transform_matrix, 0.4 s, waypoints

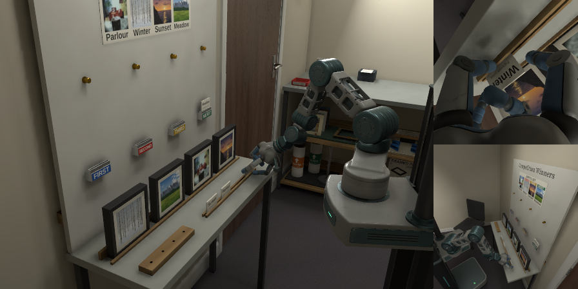R 407 -459 49, 67 -30 -68, 62 -27 73, 0, tips 0 -37 158, 60 0 158, 0 -24 98, -60 0 158. Camera 447 1151 809, 6 -92 -38, -100 -7 1
matrix: 0.407 0.623 0.668 0.407 0.913 -0.275 -0.300 -0.459 -0.004 0.732 -0.681 0.049; gripper: 0.000; thumb: 0.000 -0.037 0.158; index: 0.060 0.000 0.158; middle: 0.000 -0.024 0.098; ring: -0.060 0.000 0.158

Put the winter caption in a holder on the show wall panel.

matrix: 0.407 0.624 0.667 0.408 0.913 -0.275 -0.300 -0.459 -0.004 0.732 -0.682 0.047; thumb: 0.000 -0.037 0.157; index: 0.043 0.000 0.158; middle: 0.000 -0.024 0.099; ring: -0.043 0.000 0.158
